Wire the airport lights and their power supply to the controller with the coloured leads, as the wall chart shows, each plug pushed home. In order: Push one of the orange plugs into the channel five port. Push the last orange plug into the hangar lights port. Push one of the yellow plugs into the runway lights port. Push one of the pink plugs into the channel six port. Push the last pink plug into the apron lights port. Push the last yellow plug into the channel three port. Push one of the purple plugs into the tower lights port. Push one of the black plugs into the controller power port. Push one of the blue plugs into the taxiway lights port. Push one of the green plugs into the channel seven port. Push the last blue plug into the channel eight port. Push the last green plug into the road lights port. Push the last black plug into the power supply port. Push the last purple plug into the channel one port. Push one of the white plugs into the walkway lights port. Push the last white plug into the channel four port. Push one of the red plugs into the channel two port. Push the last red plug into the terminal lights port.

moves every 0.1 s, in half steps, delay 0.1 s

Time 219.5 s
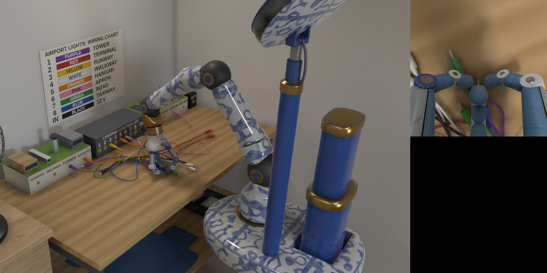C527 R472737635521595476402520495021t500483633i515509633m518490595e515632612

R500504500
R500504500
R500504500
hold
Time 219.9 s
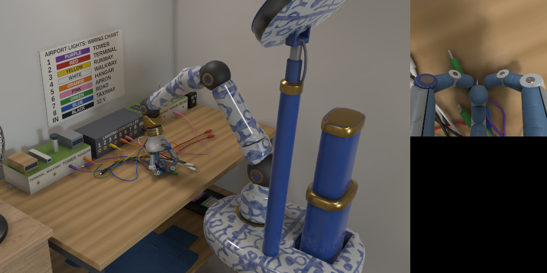C527 R472737635521595476402520495021t500483633i515509633m518490595e514632612

R500504500
R500500500
hold
hold
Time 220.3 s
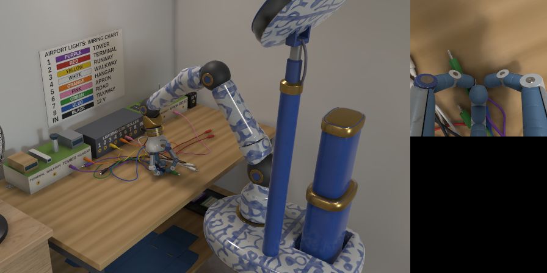C527 R472738635521595476402520495021t500483632i515509633m518490595e514632612

hold
hold
hold
R500498500
hold
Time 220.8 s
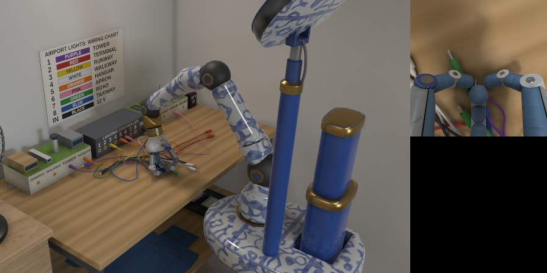C527 R472738635521595476402520495021t500483632i515509633m518490595e514632612

R497498509
R493498516
R490500519
R492500517
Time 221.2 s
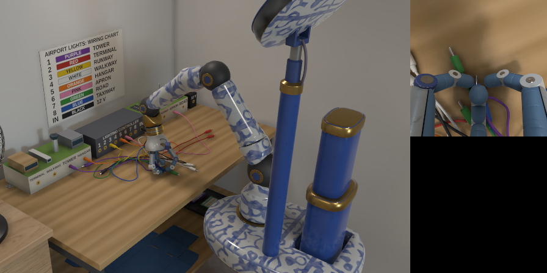C527 R471737636521595476402520495021t500483632i515509633m518490595e514633613

hold
hold
R500500500
R497500500
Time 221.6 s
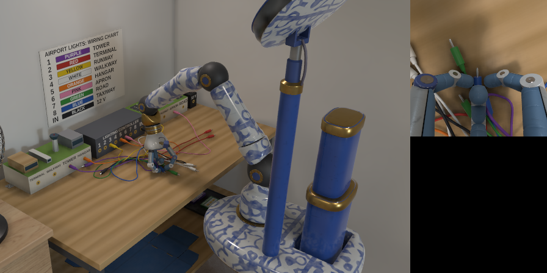C527 R470737638521595476402520495021t500483632i515509633m518490595e513634614

hold
hold
hold
hold
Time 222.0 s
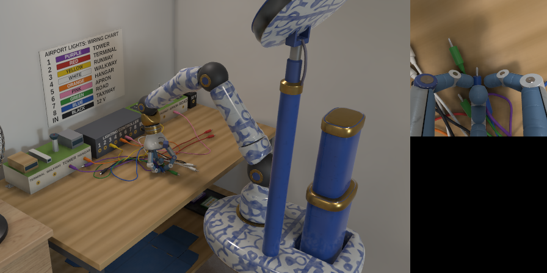C527 R470737638521595476402520495021t500483632i515509633m518490595e513634614

hold
Rt500502503i498499501
Rt500502502i497498498
Rt500505499i496498498
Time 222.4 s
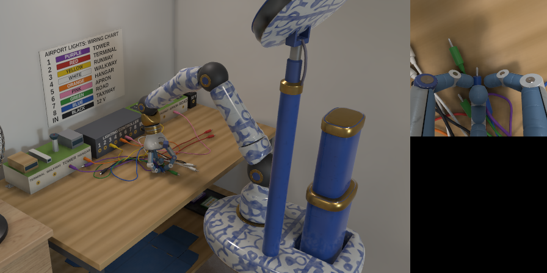C527 R470737638521595476402520495021t500483633i515509633m518490595e513634614

Rt500506497i496498497
Rt500506497i497498498
Rt500506497i497497498
hold
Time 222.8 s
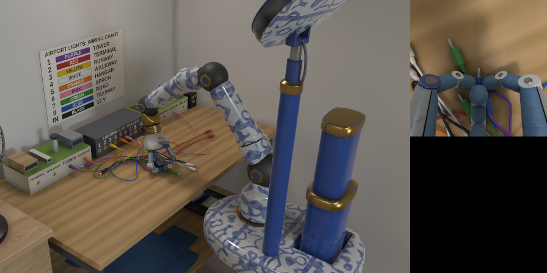C527 R470737638521595476402520495017t500487634i512508631m518490595e513634614

hold
hold
R506498491501506499500
R508498483501512499500
